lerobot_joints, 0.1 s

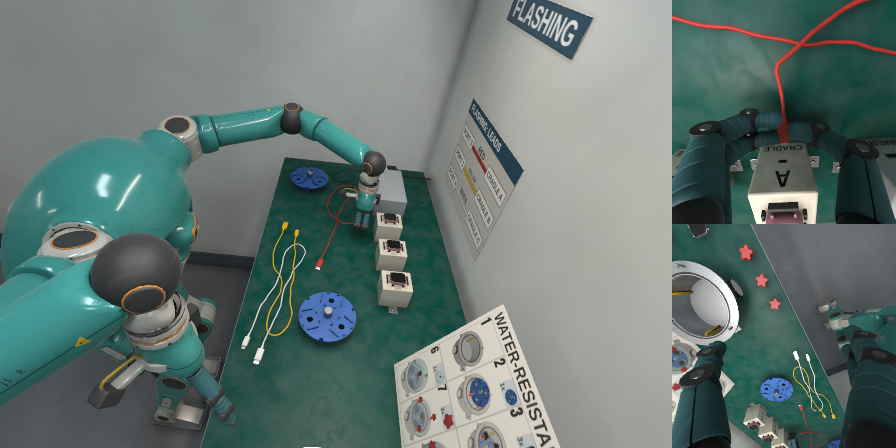R joints 118 118 -57 112 120 -115 -123, 337 -428 278, -1 0 -100, -90 43 0, 126, tips 0 -75 146, 12 74 147, -12 74 147. L joints 113 58 -85 71 99 -83 -60, 626 227 30, -1 0 -100, 12 99 0, 6, tips 0 12 129, 12 -10 129, -12 -12 131. Torso joints 371. Base. Camera 499 -629 769, 4 76 -65, 99 3 10
{"right_j1.pos": 118.2, "right_j2.pos": 117.6, "right_j3.pos": -56.8, "right_j4.pos": 112.4, "right_j5.pos": 119.9, "right_j6.pos": -115.2, "right_j7.pos": -123.2, "right_grip.pos": 100, "right_thumb_x.pos": 0.0, "right_thumb_y.pos": -74.9, "right_thumb_z.pos": 145.6, "right_index_x.pos": 11.5, "right_index_y.pos": 73.7, "right_index_z.pos": 146.7, "right_middle_x.pos": -11.5, "right_middle_y.pos": 73.6, "right_middle_z.pos": 146.7, "left_j1.pos": 113.4, "left_j2.pos": 58.0, "left_j3.pos": -85.3, "left_j4.pos": 71.2, "left_j5.pos": 99.4, "left_j6.pos": -82.9, "left_j7.pos": -59.6, "left_grip.pos": 5, "left_thumb_x.pos": 0.0, "left_thumb_y.pos": 12.5, "left_thumb_z.pos": 128.9, "left_index_x.pos": 11.5, "left_index_y.pos": -9.6, "left_index_z.pos": 129.2, "left_middle_x.pos": -11.5, "left_middle_y.pos": -11.6, "left_middle_z.pos": 130.9, "t1.pos": 371.4, "forward.pos": 0.0, "left.pos": 0.0, "turn_left.pos": 0.0}

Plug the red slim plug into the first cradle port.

{"right_j1.pos": 118.2, "right_j2.pos": 117.6, "right_j3.pos": -56.8, "right_j4.pos": 112.4, "right_j5.pos": 119.9, "right_j6.pos": -115.2, "right_j7.pos": -123.2, "right_grip.pos": 100, "right_thumb_x.pos": 0.0, "right_thumb_y.pos": -74.9, "right_thumb_z.pos": 145.6, "right_index_x.pos": 11.5, "right_index_y.pos": 73.6, "right_index_z.pos": 146.8, "right_middle_x.pos": -11.5, "right_middle_y.pos": 73.6, "right_middle_z.pos": 146.8, "left_j1.pos": 113.3, "left_j2.pos": 57.9, "left_j3.pos": -85.1, "left_j4.pos": 70.9, "left_j5.pos": 99.2, "left_j6.pos": -82.4, "left_j7.pos": -59.3, "left_grip.pos": 0, "left_thumb_x.pos": 0.0, "left_thumb_y.pos": 1.8, "left_thumb_z.pos": 121.7, "left_index_x.pos": 11.5, "left_index_y.pos": -2.6, "left_index_z.pos": 125.0, "left_middle_x.pos": -11.5, "left_middle_y.pos": -1.0, "left_middle_z.pos": 124.7, "t1.pos": 371.4, "forward.pos": -0.2, "left.pos": 0.1, "turn_left.pos": 0.0}
